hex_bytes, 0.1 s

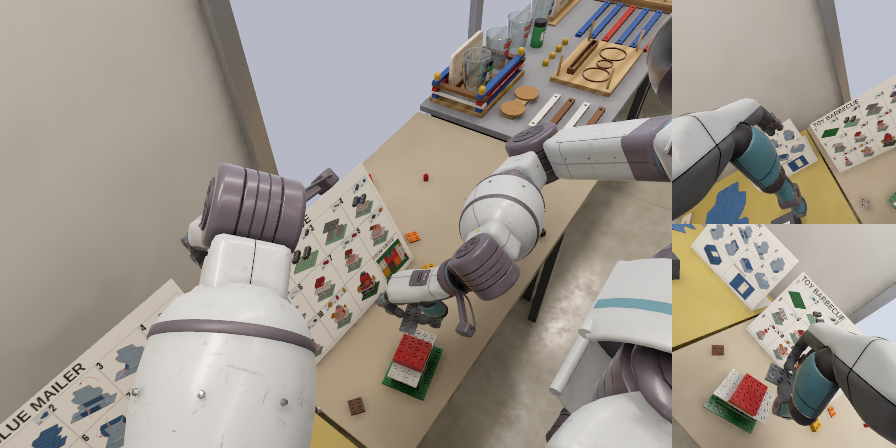R 42 876 529, 0 100 9, -91 -4 41, 13, tips 24 34 134, 26 80 136, 9 56 79. L -195 547 408, 0 100 0, 77 0 -64, 119, tips 22 14 152, 30 -130 154, 6 -130 154. Base. Camera 1052, -9 74 67, 99 12 0

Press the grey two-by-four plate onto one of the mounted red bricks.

8177D78298137EF827FFF800800800800800800800800800800800800800800800000800800800800800800800800800800800800
